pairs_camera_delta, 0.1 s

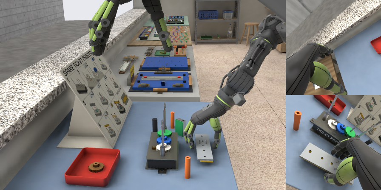R 188 155 1010, 2 97 25, -99 0 10, 53, tips 15 13 124, 21 81 125, 3 81 125, -12 81 122, -27 83 109. L -16 -85 557, 3 94 33, 100 -1 -6, 96, tips 15 12 123, 21 -106 124, 4 -106 125, -13 -107 122, -28 -104 102. Base. Camera 513, -3 -94 -33

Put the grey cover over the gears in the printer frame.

R: position x=+0 y=+0 z=+0 grip=-6 thumb thumb_x=+0 thumb_y=+6 thumb_z=+0 index index_x=+0 index_y=-5 index_z=+0 middle middle_x=+1 middle_y=-5 middle_z=+0 ring ring_x=+0 ring_y=-5 ring_z=+0 little little_x=+0 little_y=-6 little_z=+0 | L: position x=+0 y=+0 z=+0 rotation rx=+0.1 ry=+0.0 rz=+0.0 | base forward=+0 left=+0 turn_left=+0.0
